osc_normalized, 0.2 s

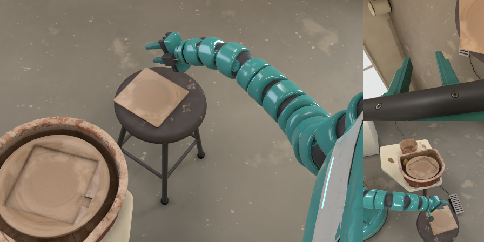R 736 -417 674, 82 2 -57, -57 -1 -82, 40. Camera 187 340 1695, 27 -49 -83, -82 -57 7

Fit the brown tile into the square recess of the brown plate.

[0.000, 0.003, -0.009, 0.000, 0.000, 0.000, 0.27]
